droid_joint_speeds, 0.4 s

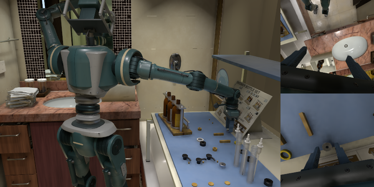R joints 61 67 -83 39 -81 69 -146, 403 -669 889, 0 0 -100, 91 43 0, 41. L joints -16 142 54 89 143 -109 42, 347 231 1414, 0 0 -100, 0 100 0, 110. Torso joints 491. Base. Camera -946 -744 1462, 87 42 -28, 43 -90 0

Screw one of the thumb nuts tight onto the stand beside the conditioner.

[-0.06, -0.07, 0.01, -0.12, 0.04, -0.05, -0.06, 0.63, 0.00, 0.00, 0.00, 0.00, 0.00, 0.00, 0.00, 0.00, 0.000, 0.000, 0.000, 0.000]
